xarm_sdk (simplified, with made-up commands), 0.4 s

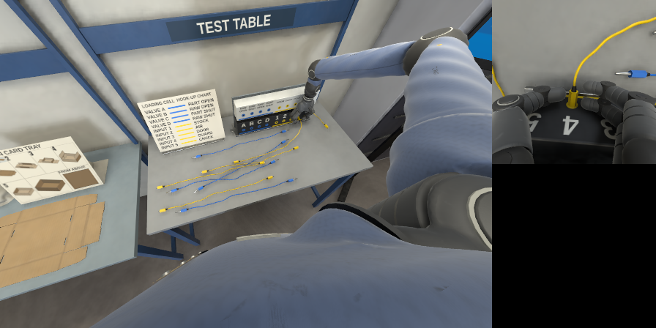R 835 -631 46, 6 -3 -100, -2 100 -3, 25, tips 0 -25 160, 15 23 160, -15 23 160. Base. Head -17 57. Camera 125 -30 840, 51 -15 -85, -29 -96 0
arm.set_servo_cartesian([835.4, -630.8, 46.4, -178.2, 3.5, -178.7])
arm.set_gripper_position(140)
arm.move_thumb(0.0, -24.6, 159.5)
arm.move_index(15.2, 23.0, 160.2)
arm.move_middle(-15.2, 23.0, 159.8)
base.move(0.0, 0.0, 0.0)
head.move(-17.1, 57.3)

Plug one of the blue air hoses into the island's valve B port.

arm.set_servo_cartesian([829.1, -628.0, 66.5, -177.8, 3.3, -178.6])
arm.set_gripper_position(148)
arm.move_thumb(0.0, -25.6, 158.6)
arm.move_index(15.2, 23.9, 160.3)
arm.move_middle(-15.2, 23.5, 159.7)
base.move(-0.2, 0.0, 0.0)
head.move(-17.0, 57.3)
